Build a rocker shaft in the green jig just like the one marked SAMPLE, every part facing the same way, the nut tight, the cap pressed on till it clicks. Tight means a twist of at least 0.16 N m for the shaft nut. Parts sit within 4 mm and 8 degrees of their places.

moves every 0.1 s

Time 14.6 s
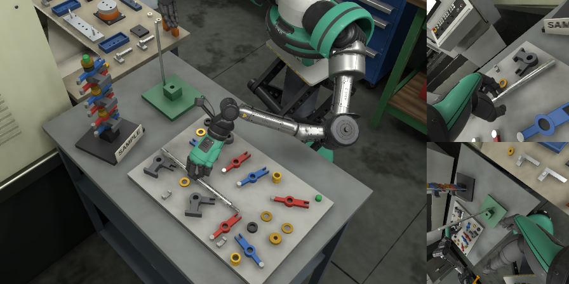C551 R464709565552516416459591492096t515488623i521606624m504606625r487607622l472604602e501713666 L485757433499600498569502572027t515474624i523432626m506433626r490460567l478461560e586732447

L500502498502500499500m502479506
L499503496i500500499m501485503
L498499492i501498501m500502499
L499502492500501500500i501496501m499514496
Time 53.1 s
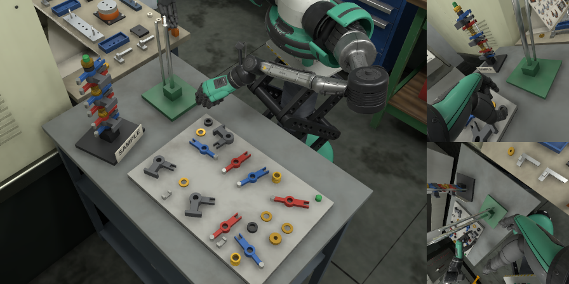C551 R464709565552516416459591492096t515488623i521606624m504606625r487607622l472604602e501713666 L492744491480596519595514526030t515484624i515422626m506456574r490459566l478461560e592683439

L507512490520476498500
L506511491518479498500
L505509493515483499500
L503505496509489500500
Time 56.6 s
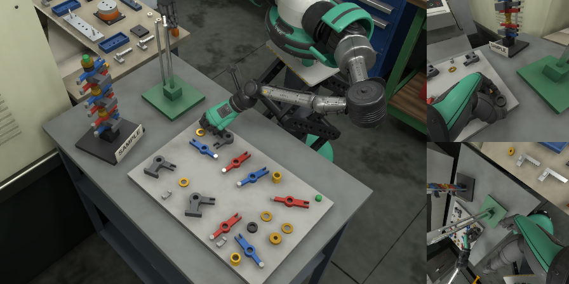C551 R464709565552516416459591492096t515488623i521606624m504606625r487607622l472604602e501713666 L491760485472588538581500558022t515482624i515434625m506457574r490459566l478461560e594693437

Li500504500
Li500504500
Li500502500
Lt500494499i500504499r500500499l501500499
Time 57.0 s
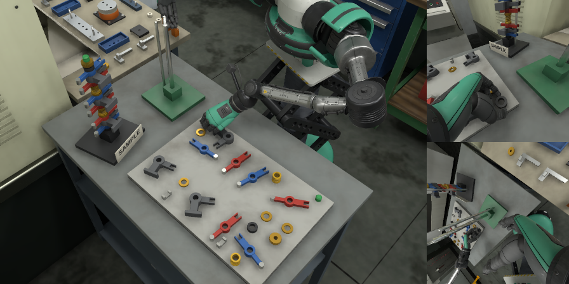C551 R464709565552516416459591492096t515488623i521606624m504606625r487607622l472604602e501713666 L491760485472588538581500558020t515482624i515437625m506457574r490459566l478461560e594693437

Lt501489499i501508498m500500497r500500497l501500498
Lt501486498i502511497l501500497
Lt501488498m500500497r500500497
Lt501488498i502512497m500500497r500500497l501500497
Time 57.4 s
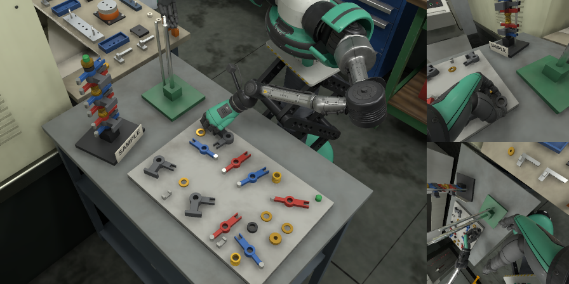C551 R464709565552516416459591492096t515488623i521606624m504606625r487607622l472604602e501713666 L491760485472588538581500558016t515478624i516439625m506456571r490460563l479461557e594693437

Lt500491499i501508498m500500497
Lt500495499i500505498m500500497r500500497l500500498
Lm500500497l500499498
Lt500494499r499499498
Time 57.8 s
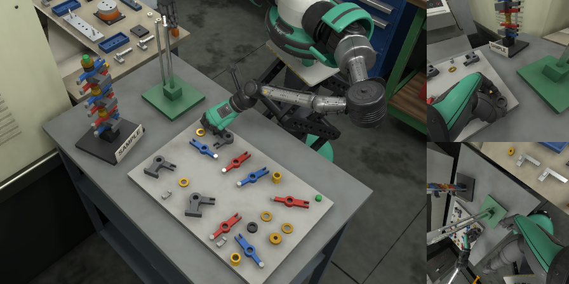C551 R464709565552516416459591492096t515488623i521606624m504606625r487607622l472604602e501713666 L491760485472588538581500558017t515479624i516438625m507456568r491460560l479461554e594693437

Ll500499499
hold
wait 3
L500493500
L500483500
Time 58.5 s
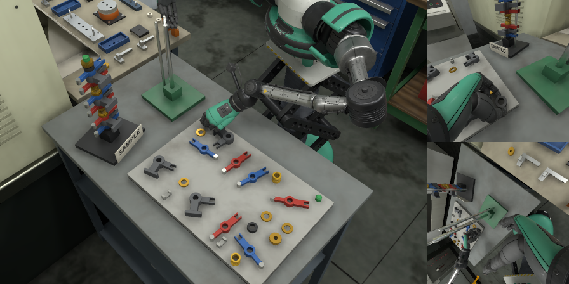C551 R464709565552516416459591492096t515488623i521606624m504606625r487607622l472604602e501713666 L491759485472588538581500558017t515479624i515438625m507456566r490459559l479460553e594693437

L499471500
L498463502500501500500
Re500500500 L496456504500502500500i501506499l500500501e503481503
L493450505500503500500e500477504
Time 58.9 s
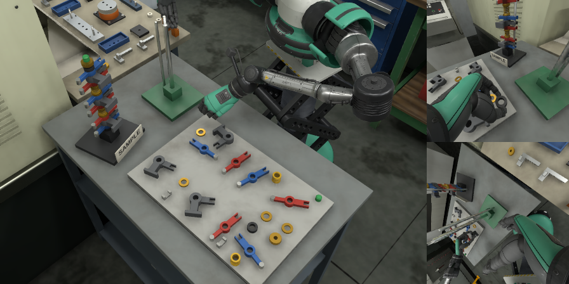C551 R464709565552516416459591492096t515488623i521606624m504606625r487607622l472604602e501713666 L490743486473588538582500557017t515479624i515438625m507456566r490459559l478460554e596687438

L491447506500504500500e497477505
L490446507500505500500
L490446507500504500500
L490446507500504500500
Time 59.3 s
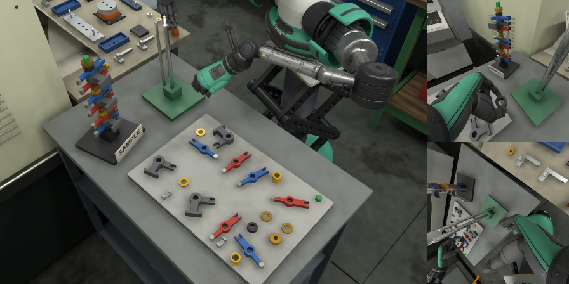C551 R464709565552516416459591492096t515488623i521606624m504606625r487607622l472604602e501713666 L486720489475588540585501552017t515479624i516438626m507456566r490459559l478460554e595679440

L491447507500504500500e491480507
L491447507500504500500e491479508
L491446506500504500500e491480508
L490447506500505500500e488483508
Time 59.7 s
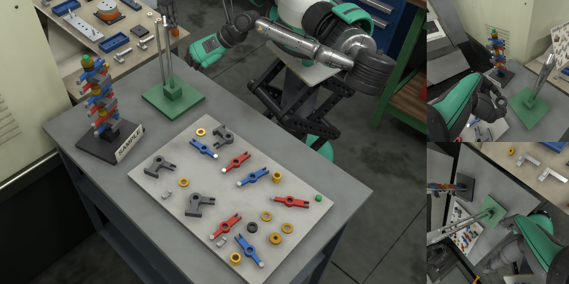C551 R464709565552516416459591492096t515488623i521606624m504606625r487607622l472604602e501713666 L483698492478588541588500547017t515479624i516438626m507456566r490459559l478460554e591670443

L488447508500504500500e485481510
L486450511501504500500e481480513
L481457517500503500500
L475468524500503501500
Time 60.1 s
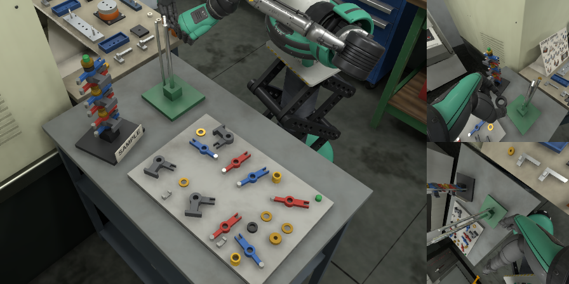C551 R464709565552516416459591492096t515488623i521606624m504606625r487607622l472604602e501713666 L476679498480588542591500542017t515479624i516438626m507456566r490459559l478460554e583662448

L471480529
L469492531
L472498529500500500500t502492499i501507498r500499500l501500499e471489521
L476502524t501491499i501509498m500499499r500499499e477491519
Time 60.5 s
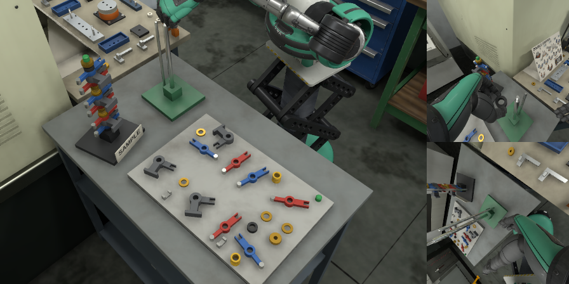C551 R464709565552516416459591492096t515488623i521606624m504606625r487607622l472604602e501713666 L464675510481588543591500540016t515478624i516438626m507456566r490458559l478460554e569657457

L485502516t501490498i501510497m500499498r500499498l500499498
L493501507t501492498i501509497m500499498
L499500501t501495499i501506498
Lm500500501r500500501l501500501
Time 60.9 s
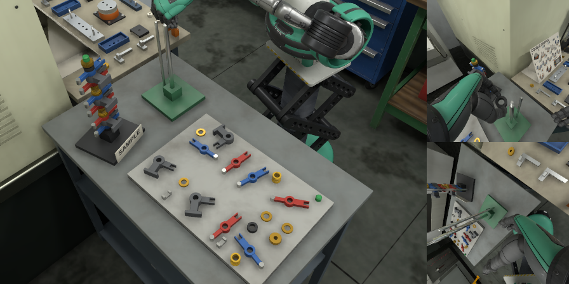C551 R464709565552516416459591492096t515488623i521606624m504606625r487607622l472604602e501713666 L461676513481588543591500541017t515479624i515439625m507455564r490458557l478459552e564655460

Li501505499m500501502
Lt500494499l501501501
hold
hold
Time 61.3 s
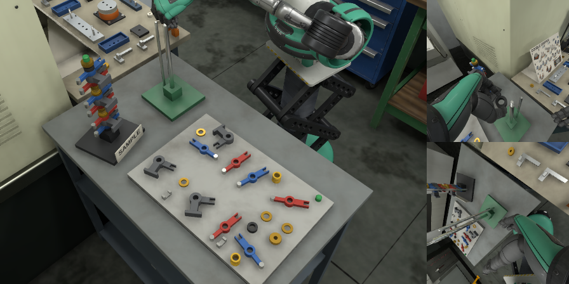C551 R464709565552516416459591492096t515488623i521606624m504606625r487607622l472604602e501713666 L461676513481588543591500541017t515479624i516438626m507456566r490458558l479459553e565655460

hold
hold
L498499507
L496499514499500501500m500500501r500500501l500500501
L495500518t500495500
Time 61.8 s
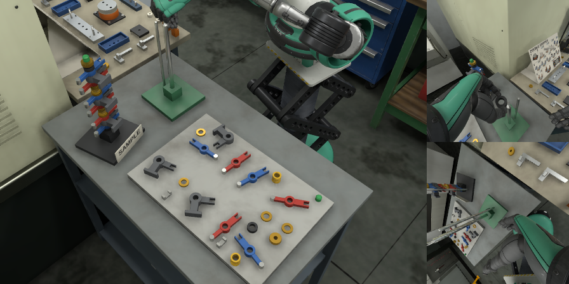C551 R464709565552516416459591492096t515488623i521606624m504606625r487607622l472604602e501713666 L460676517480588542591501541017t515479624i516438626m507456566r490458559l478460554e563655462

L496501516499500501500
L498505509i500505498m500500501r500501501
L500510503t501495499
L501516500
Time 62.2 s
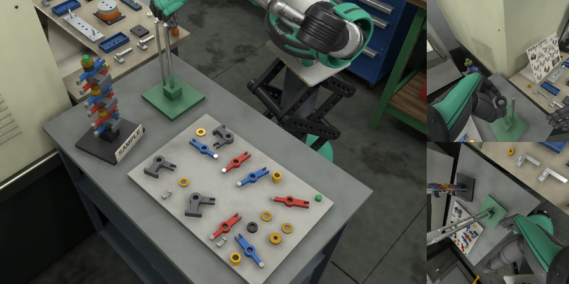C551 R464709565552516416459591492096t515488623i521606624m504606625r487607622l472604602e501713666 L459679520480589542591502541017t515479625i515438625m507456567r490459560l478460554e561655463

L500520499e501503496
L500521499e501502497
L500522500
L501529501
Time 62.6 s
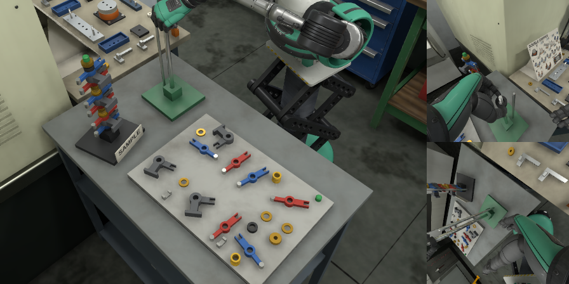C551 R464709565552516416459591492096t515488623i521606624m504606625r487607622l472604602e501713666 L459688520479589542591502541017t515479624i515438625m507456567r490459560l478460554e562656461

L501537500
L501542500
L500544500e496509496
L500544500e495509497
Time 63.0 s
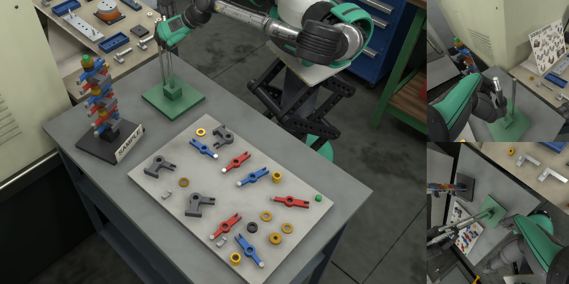C551 R464709565552516416459591492096t515488623i521606624m504606625r487607622l472604602e501713666 L459706520480589542591502541017t515479624i515438625m507456567r490459560l478460554e560660459

L501544500e494510497
L501544500e493512497
L501544500e491512499
L501544500
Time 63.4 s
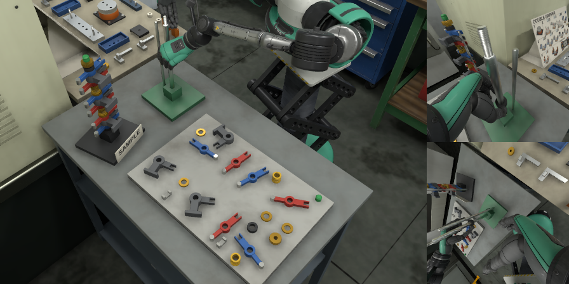C551 R464709565552516416459591492096t515488623i521606624m504606625r487607622l472604602e501713666 L459725520480589542591502541017t515479624i515438625m507456567r490459560l478460554e558665458

L501543500
L501545500
L501543500e489520499
L501536500e490516501
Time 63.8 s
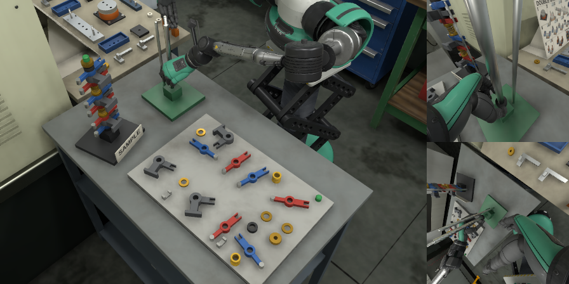C551 R464709565552516416459591492096t515488623i521606624m504606625r487607622l472604602e501713666 L459743520480589542591502541017t516478624i515438625m507456568r490459560l478460554e553673457

L500528500t499494499i501506499
L501519500t499493499i501507498m500500499r500499499
L501513500t500494499l500500499
L501506500t500496499i501506498
